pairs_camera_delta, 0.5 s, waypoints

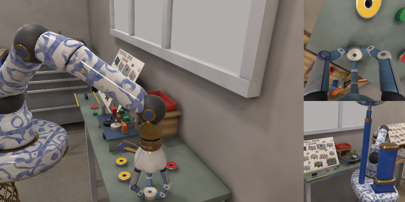R -6 255 672, -2 93 37, 84 -18 50, 37, tips 0 -25 147, 23 14 146, -23 14 147. Base. Camera 502, 2 -93 -37

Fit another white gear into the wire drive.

position x=-1 y=-4 z=-1 rotation rx=+0.4 ry=+0.1 rz=-0.4 grip=-19 thumb thumb_x=+0 thumb_y=+12 thumb_z=-5 index index_x=-13 index_y=-8 index_z=-6 middle middle_x=+14 middle_y=-8 middle_z=-6 | base forward=+0 left=+0 turn_left=+0.0
